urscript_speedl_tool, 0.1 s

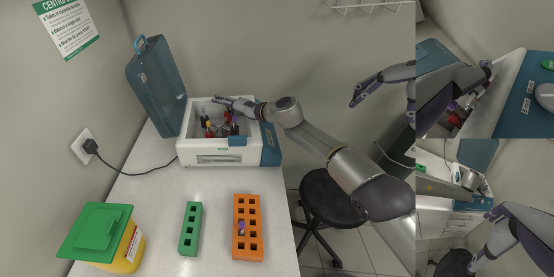R 433 366 440, 0 100 0, -73 0 68, 106, tips 16 -12 136, 28 115 137, 5 116 138, -18 116 134. L 63 522 626, -35 89 28, 60 45 -67, 10, tips 59 -98 78, 25 -81 138, 6 -170 111, -22 -161 106. Camera 618, -7 70 71, 100 9 0

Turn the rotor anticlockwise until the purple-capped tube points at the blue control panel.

speedl(in_tool([0.000, 0.000, 0.000, 0.00, 0.00, 0.00]), a=5) # right
rq_move(0) # right
set_thumb([0.000, 0.000, 0.000]) # right
set_index([0.000, 0.000, 0.000]) # right
set_middle([0.000, 0.000, 0.000]) # right
set_ring([0.000, 0.000, 0.000]) # right
speedl(in_tool([-0.015, -0.080, 0.047, 0.20, -0.14, 0.15]), a=5) # left
rq_move(229) # left
set_thumb([0.000, 0.000, 0.000]) # left
set_index([0.000, 0.025, 0.000]) # left
set_middle([0.000, 0.000, 0.000]) # left
set_ring([0.000, 0.000, 0.000]) # left
